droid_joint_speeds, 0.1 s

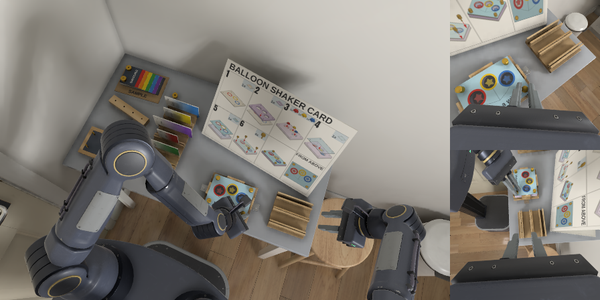R joints 42 27 19 87 -1 73 62, 434 -349 186, -4 50 -87, 100 7 -1, 27. L joints -29 62 19 114 63 -36 110, 390 -138 49, 45 -31 -84, -59 -81 -1, 13. Torso joints 533. Base. Camera 177 -126 1109, 33 11 -94, 41 -91 4

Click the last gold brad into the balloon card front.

[0.00, 0.02, 0.00, -0.02, 0.00, 0.01, 0.00, 0.76, 0.03, 0.12, -0.01, -0.04, -0.14, -0.03, 0.09, 1.00, -0.001, 0.000, 0.000, 0.00]
